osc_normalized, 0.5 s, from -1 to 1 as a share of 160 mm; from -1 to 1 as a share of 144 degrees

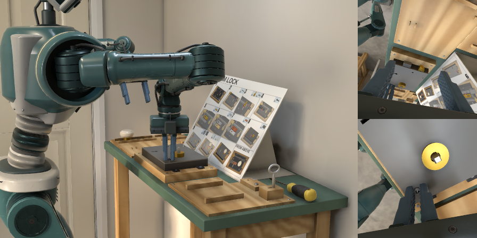R 351 -74 56, 0 1 -100, 96 -28 0, 10. L 374 284 169, 6 -48 -88, 99 14 -1, 69. Base. Camera -223 -1514 477, 38 90 -20, 92 -39 0

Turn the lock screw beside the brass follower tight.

[0.004, -0.002, 0.000, -0.001, 0.004, -0.437, 1.00, 0.000, 0.000, 0.000, 0.000, 0.000, 0.000, -0.25, 0.000, 0.000, 0.000]
